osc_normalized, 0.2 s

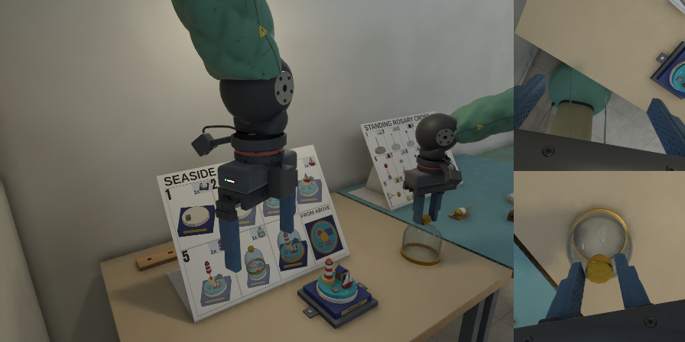R 407 -552 108, 0 0 -100, 59 80 0, 33. L 512 -48 249, 0 0 -100, 0 -100 0, 110. Camera 254 270 490, 60 -73 -32, -78 -63 -4

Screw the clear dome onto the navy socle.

[-0.003, 0.000, -0.003, 0.000, 0.000, 0.000, 1.00, 0.000, 0.000, 0.000, 0.000, 0.000, 0.000, -1.00]
